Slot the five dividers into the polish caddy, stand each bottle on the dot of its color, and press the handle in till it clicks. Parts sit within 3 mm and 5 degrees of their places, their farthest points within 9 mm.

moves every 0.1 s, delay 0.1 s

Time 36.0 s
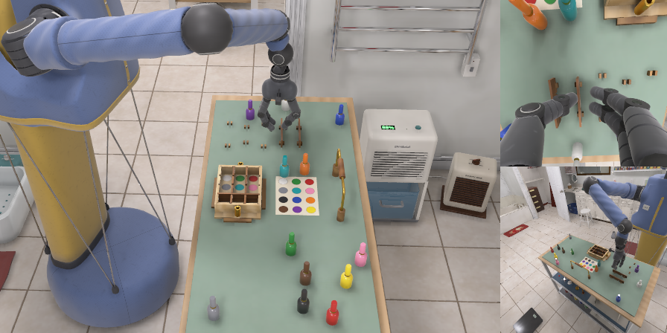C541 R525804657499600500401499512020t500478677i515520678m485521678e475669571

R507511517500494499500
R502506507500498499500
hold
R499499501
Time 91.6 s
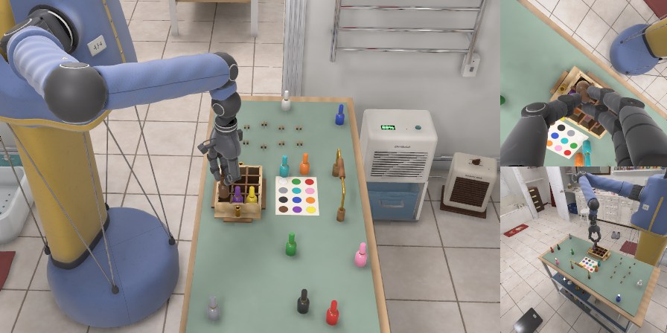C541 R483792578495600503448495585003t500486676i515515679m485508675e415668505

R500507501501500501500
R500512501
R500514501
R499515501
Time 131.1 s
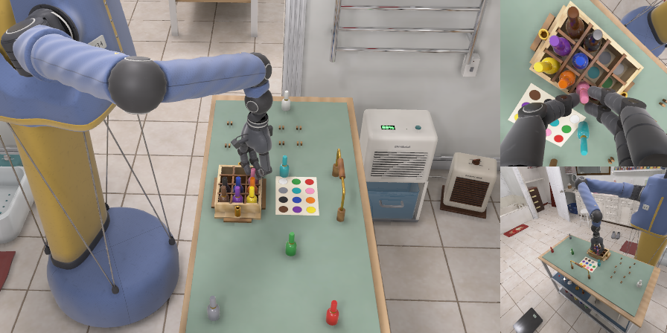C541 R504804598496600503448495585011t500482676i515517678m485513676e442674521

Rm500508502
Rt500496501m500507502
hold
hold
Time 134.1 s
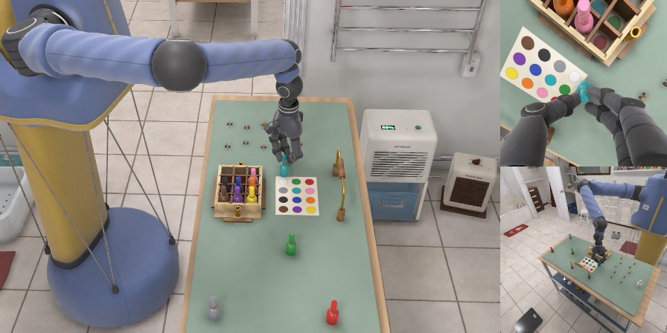C541 R529806615500600500448500585005t500486676i515515678m485511676e461676542

R499492501i500491497
R498483500m500499500e495490498
R492469497501500500500e488481494
R484460494501500501500
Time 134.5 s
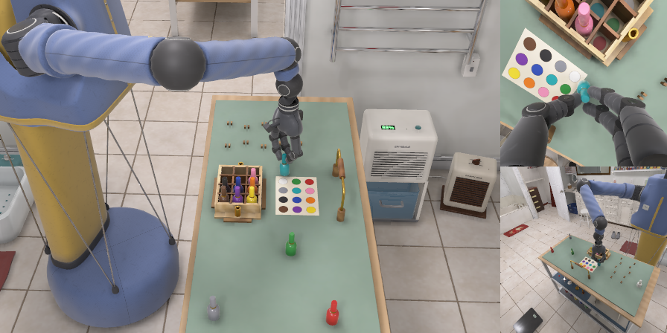C541 R529803615500600500448500585003t500487676i515516678m485509675e460673542

R473458489
R464463484501500502500
R457470480
R454477479501500503500e464488470
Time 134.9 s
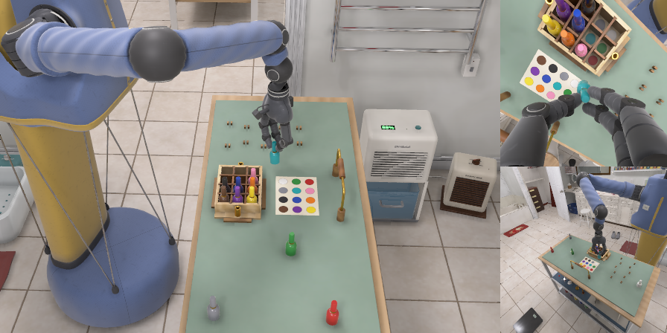C541 R519787610499600501448499585003t500487676i515516678m485509675e449664534

R454487480501500503500e466494471
R457498482501500503500e470502473
R467515486e481512478
R478528491e492519484
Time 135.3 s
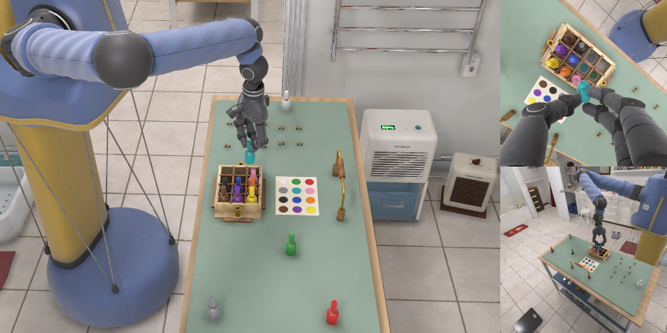C541 R500781601497600503448496585003t500487676i515516678m485509675e435661521

R488529496500500502500e501519492
R496520499
R499509501
hold
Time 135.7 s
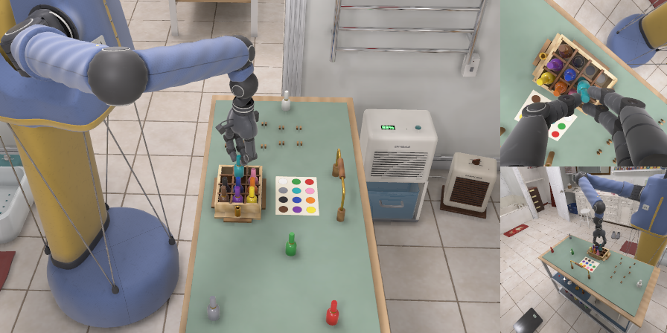C541 R494793598495600504448494585003t500487676i515516678m485509675e434667518

hold
hold
R499502500500500499500
R499506500501500498500
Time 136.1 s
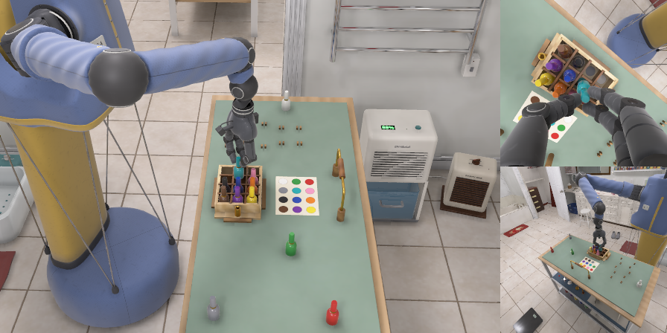C541 R494793598495600503448495585003t500487676i515516678m485509675e434667518

R499511500i500489496m500499500
R499514501
R500515502
R500514502
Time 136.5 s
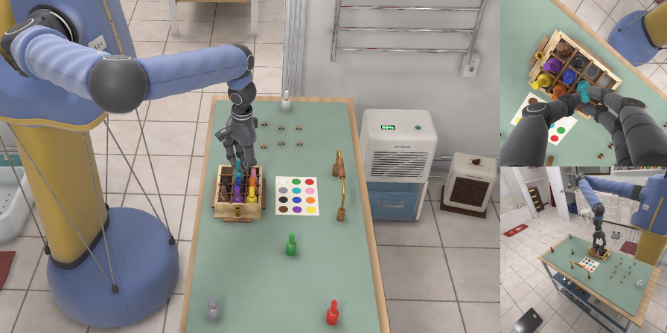C541 R494798598497600504448494585003t500487676i515515678m485508675e434671516

R499512501
R499508501
R499503501
hold
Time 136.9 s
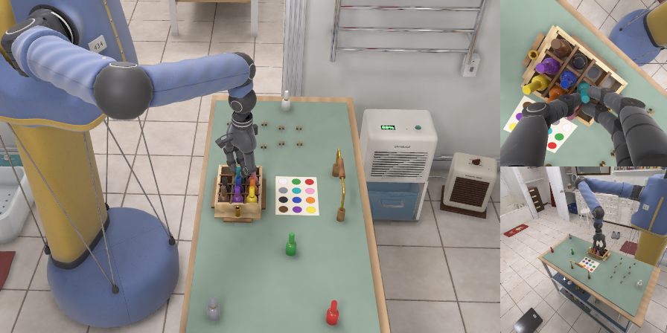C541 R494803598497600504448495585003t500487676i515515678m485508675e435675516

hold
R500499502t500504498i500492497e500499500
R500500502t500501499i500497499
R500499501t500499500i500501500m500501500
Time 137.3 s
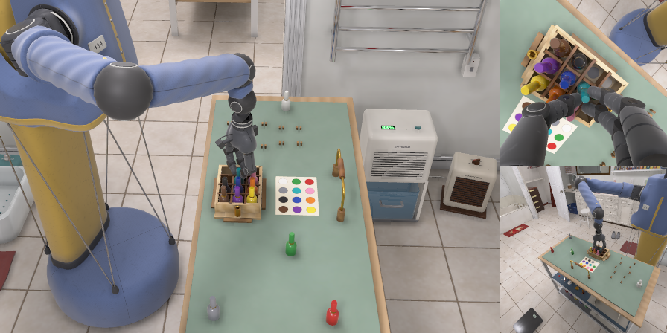C541 R494804598497600504448495585003t500486676i515516678m485508675e436674516

R499497500t500498500i500502500m500503500
R499492500t500497500i500503500m500504500
R499485500t500496500i500504500m500505500
R498475494t500492500i500507499m500511501
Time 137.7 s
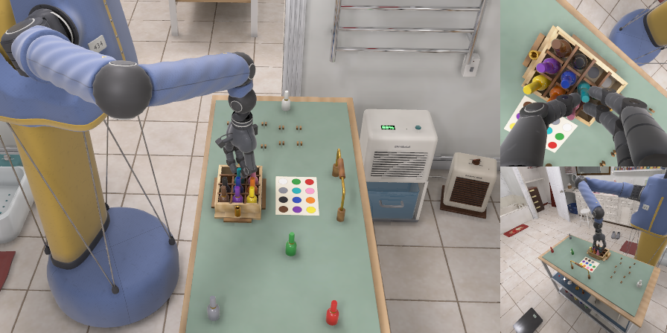C541 R494802597497600504448495585009t500483676i515518678m485511675e435674516

R497470484499500499500t500493500i500505499m500511502
R495475469t500495500i500503500e470488484
R493483456m500505501e464493479
R493491450m500502501e463500477
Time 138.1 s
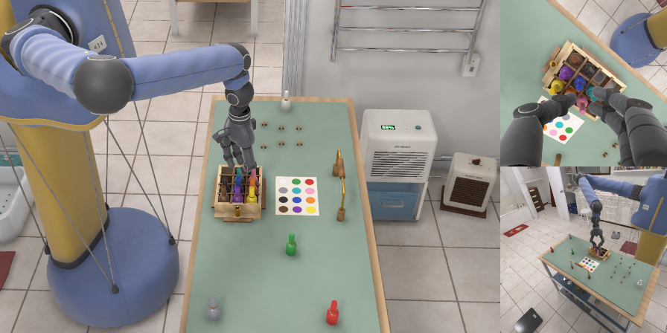C541 R493792588498600504448496585024t500476676i515524678m485521677e427668512

R493496448499500500500m500502501e465505478
R494499448e466507480
R493499449498500500500e467507482
R493499449e468507483
